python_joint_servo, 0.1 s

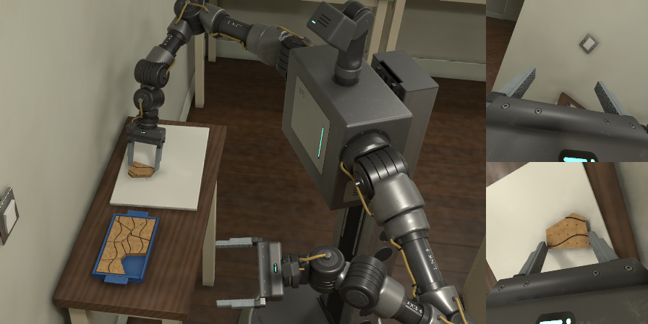R joints 96 58 -124 105 -39 2 -104, 512 -344 34, 20 34 -92, 85 -52 -1, 76. L joints -15 61 34 144 -35 -26 -67, 478 386 336, 96 -28 -7, -22 -88 42, 110. Torso joints 716. Camera 734 1175 1325, -26 -72 -64, -95 31 4
right.servo_j([1.681, 1.012, -2.159, 1.837, -0.689, 0.033, -1.810])
right.gripper.move(0.076)
left.servo_j([-0.265, 1.064, 0.602, 2.511, -0.609, -0.459, -1.169])
left.gripper.move(0.110)
torso.move(0.716)

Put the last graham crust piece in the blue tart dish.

right.servo_j([1.684, 1.013, -2.159, 1.838, -0.692, 0.034, -1.809])
right.gripper.move(0.073)
